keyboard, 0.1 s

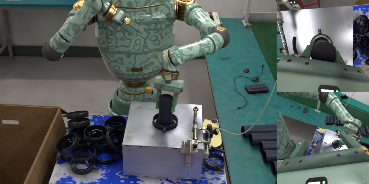R -10 744 1732, 80 61 0, 30 -40 -86, 110. L 107 984 1512, -14 94 -31, -91 0 41, 56. Camera 1222, 0 52 86, 100 0 0

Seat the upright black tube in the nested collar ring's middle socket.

L> a1 r1 s1 e2 x10
